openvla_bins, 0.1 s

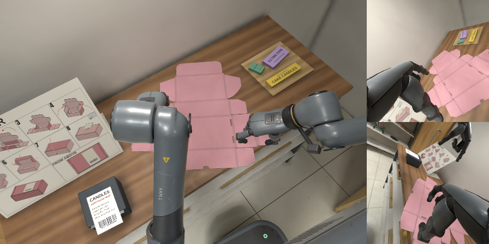R 212 55 787, -2 46 89, -99 -15 6, 35, tips 17 9 116, 27 78 110, 6 44 75, -13 40 67. L -56 -1 680, 8 48 87, 2 88 -48, 71, tips 17 13 122, 29 -105 124, 6 -44 75, -13 -40 67. Base. Camera 858, -7 -47 -88

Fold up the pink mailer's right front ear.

128 130 130 128 128 128 71 128 129 131 128 125 127 128 128 126 128 128 127 128 126 135 129 134 140 189 128 128 128 128 128 128 128 128 128 128 128 128 128 128 128
